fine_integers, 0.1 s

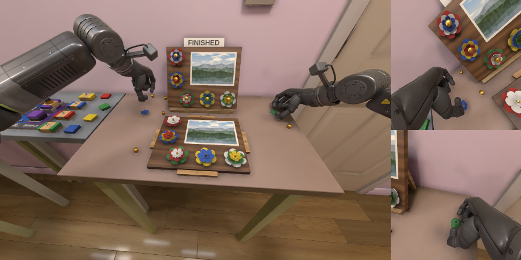R 681 -261 854, 6 52 -85, 99 -11 0, 21, tips 17 22 107, 17 72 108, 6 44 74, -10 40 66, -21 39 60. L 682 196 912, 0 0 -100, -99 13 0, 20, tips 16 -22 107, 17 -71 108, 6 -44 74, -10 -41 66, -21 -39 60. Base. Head 3 26. Camera 241 4 1168, 73 5 -69, 5 -100 -2
68079,-26124,85438,-20237,-18152,-5741,2107,1707,2187,10666,1676,7194,10781,615,4394,7411,-981,4027,6593,-2126,3900,5951,68155,19619,91187,20719,-23543,26,1998,1637,-2246,10652,1668,-7138,10803,628,-4351,7378,-1009,-4065,6593,-2141,-3927,5957,0,0,0,508,4487

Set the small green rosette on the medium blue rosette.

68080,-26091,84891,-20238,-18149,-5732,2103,1701,2263,10689,1679,7199,10777,613,4395,7422,-983,4026,6605,-2068,3910,5882,68156,19620,91196,20719,-23544,29,2022,1633,-2249,10654,1665,-7143,10798,629,-4352,7389,-1016,-4067,6539,-2110,-3930,5960,6,-8,0,529,4487
